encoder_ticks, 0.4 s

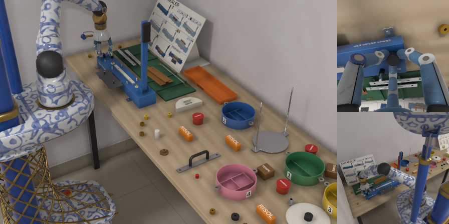R joints -67 50 -36 89 34 54 -30, 431 355 63, -3 -1 -100, 65 76 -3, 18, tips 0 -16 145, 15 8 145, -16 9 145. Torso joints 531. Base. Camera -402 -1683 1245, 42 70 -58, 86 -52 0
1283,2612,1641,3062,2433,2665,1710,18,0,-16,145,15,8,145,-16,9,145,531,0,0,2048

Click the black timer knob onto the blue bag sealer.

1273,2609,1624,3062,2441,2678,1704,4,0,1,136,-6,-4,132,5,-3,133,531,0,0,2048
